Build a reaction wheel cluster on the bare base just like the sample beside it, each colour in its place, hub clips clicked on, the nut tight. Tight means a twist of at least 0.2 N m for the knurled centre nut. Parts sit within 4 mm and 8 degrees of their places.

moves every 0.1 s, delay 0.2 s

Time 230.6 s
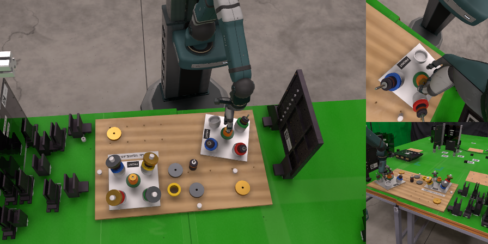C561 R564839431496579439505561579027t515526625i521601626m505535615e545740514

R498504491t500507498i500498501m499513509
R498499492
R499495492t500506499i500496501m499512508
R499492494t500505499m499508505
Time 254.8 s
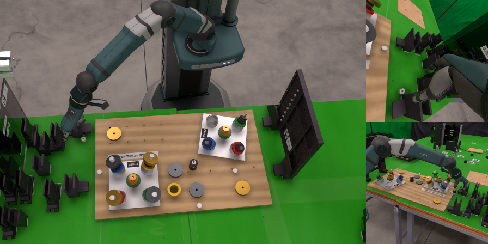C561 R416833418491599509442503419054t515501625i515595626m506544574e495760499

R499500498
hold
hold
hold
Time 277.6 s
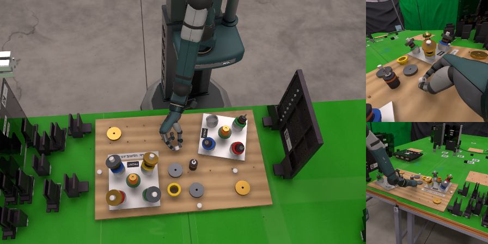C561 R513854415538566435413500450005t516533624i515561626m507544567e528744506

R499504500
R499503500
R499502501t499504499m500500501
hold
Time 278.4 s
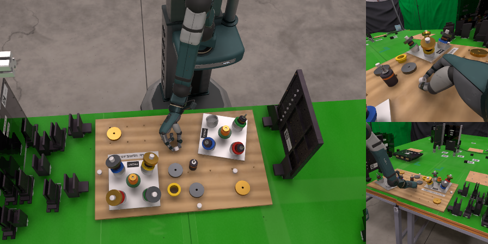C561 R513857416537566435413500450005t515532624i515561626m507544568e527745503

hold
hold
R500501501498501499500
R500501502496502497500
R499502502495503497500
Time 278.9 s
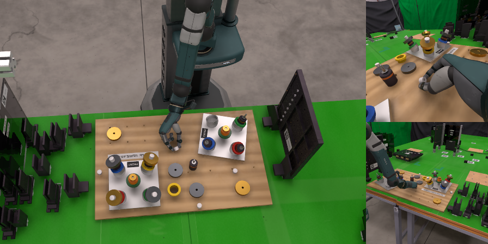C561 R512857416537566435413499450005t515532624i515561626m507544568e527745503

R499502501495502497500
Rt500505499i501495499
Ri501494499
R500501500500500500500t499506498i501494498m500500499
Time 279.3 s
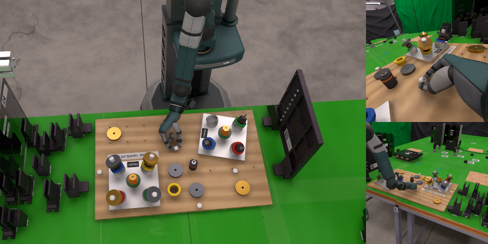C561 R512857417537560429412500453005t516532624i515561626m507544568e526746501

Rt499507498i501493498m500500498
hold
Ri501493498m500501498
Rt499505499i501495499
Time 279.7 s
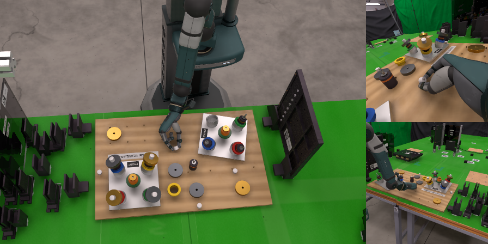C561 R512857417537559428411500454004t516533624i516560626m507544567e526747500

Rt500502500i500498500m500500501
Rt500499500i500501500
Rt500496500i500503500
Rt500495500i500505500
Rt499493500i499508500m500499503
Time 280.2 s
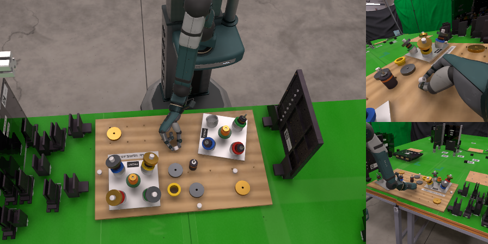C561 R512857417537559428411500454005t516533624i516561626m507544566e526747500

R500500500t499493500i499508500m500499505
Rt498494500i499507499m500500505
Rt498495500i499505499m499500504
hold
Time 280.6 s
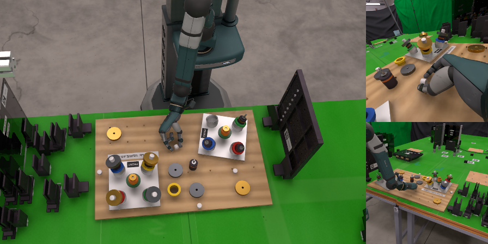C561 R512857417537559428411500454012t517527624i516565626m507543568e526747500

Rt499502500i500499500m500500502
Rt500508499i501494500m500500499
Ri501493500m500500497
R499500500
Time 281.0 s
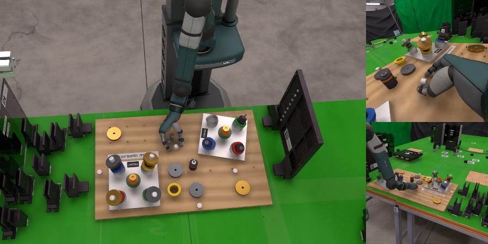C561 R512857417537559429411500454018t516524624i515571625m506543573e526747500

R499499500t499504499i500496499m500500497
Rt499495501i499503501m500500502
hold
Rm500501503
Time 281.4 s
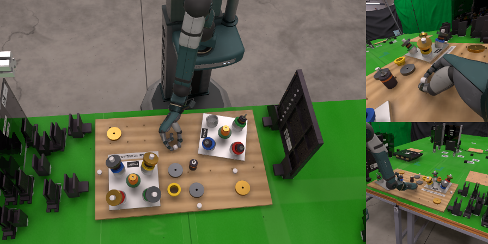C561 R512857417537559429411500454007t516531623i516564625m506543570e526747500

Rm500500502
Rm500500502
hold
Rt499499500
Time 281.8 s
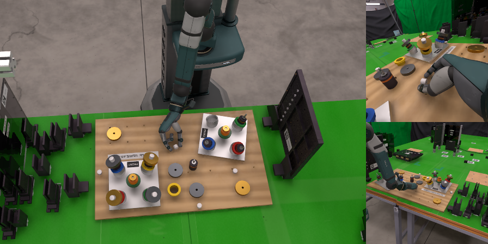C561 R512857417537559429411500454014t516526624i515568626m506543573e526746500

R500500501
R500500503
R500500503
hold
hold
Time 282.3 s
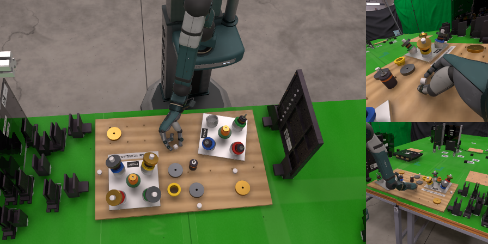C561 R512857418537559428411500454015t515526624i515568626m506543574e526746501

Rt499501501i500496500
Rt500504500i500494500
Rt500505500i500493500
Rt500506500i501493500
Rt500505500i501493500
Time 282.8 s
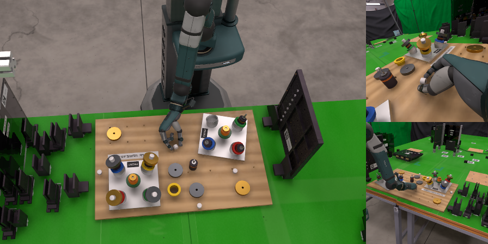C561 R512857418537559428411500454011t515527625i515564626m506543574e526746501

Rt500505500i501493500
Rt499503499i500496499
Rt500505498i501495497m500500498
Rm500500497
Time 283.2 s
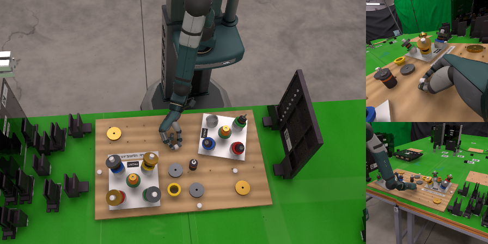C561 R512857418537559428411500454005t516531625i516559627m506543574e526746501

Ri501496498
Rt500504499i500496499m500500497
hold
hold
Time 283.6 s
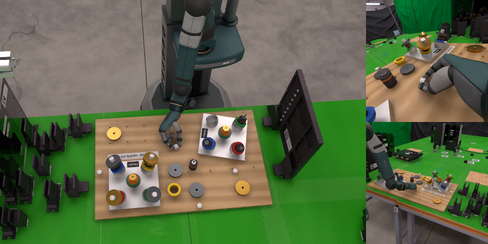C561 R512857418537559429411500454005t516531624i516559625m506543572e526746501

R500500500504498502500m500500498
R500499499508496505500
R500499498511494507500
R500498498513493508500
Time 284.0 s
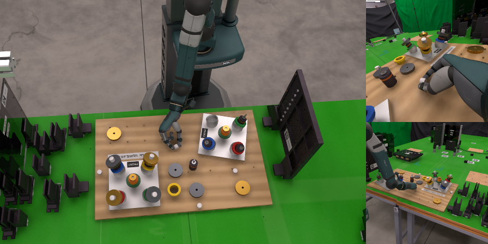C561 R512857418537561430412500453005t516531624i516559625m506543570e526746502

R501498498513491509500
R501499498513490510500
R500499497512489510500
R500499497511489510500
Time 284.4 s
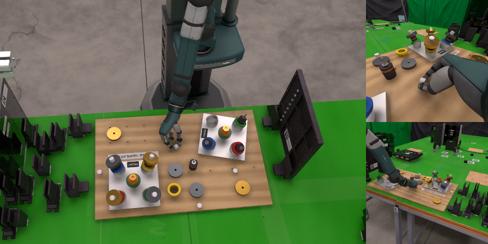C561 R512857417536577447417499444005t517531624i516559625m506543569e528743507

R501499498510488510500
R501499498509488510500
R501500498508488509500
R501500497507487509500t498504499
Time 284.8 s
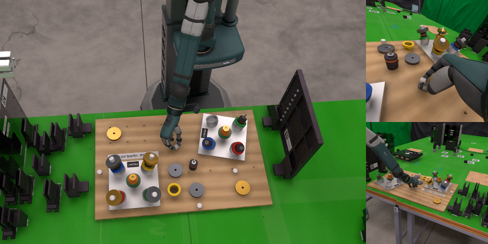C561 R512856417530590470430499429005t517531624i516559625m506543569e529742509

R501500498507487510500
R502500498506487509500
R502500498505487509500
R502500498504487509500
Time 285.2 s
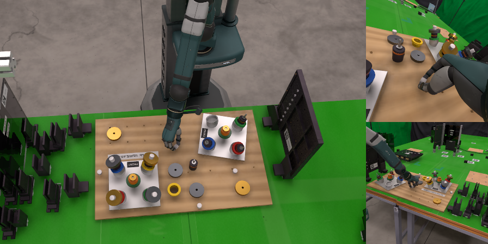C561 R512856417521597485445500417005t516531624i516559625m506543569e529742509

R501500499502492506500
R500500500501497502500
hold
hold
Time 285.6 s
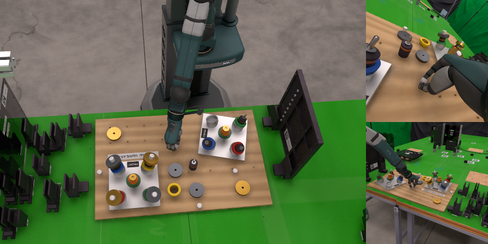C561 R512856417513599493458499409005t515531624i516559625m506543569e529742508

R501500499501495504500
R502500499503489508500
R502500499503486509500
R502501499503486510500
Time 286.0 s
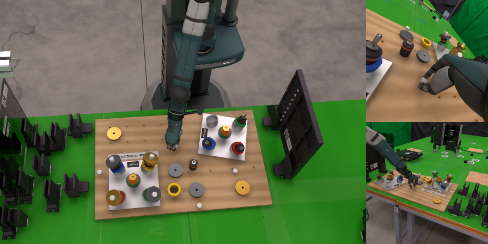C561 R513856416510599495463499407005t515531624i516559625m506543569e529742508

R502501500502486510500
R502500500501486510500
R502500500501486510500
R503501500501486510500
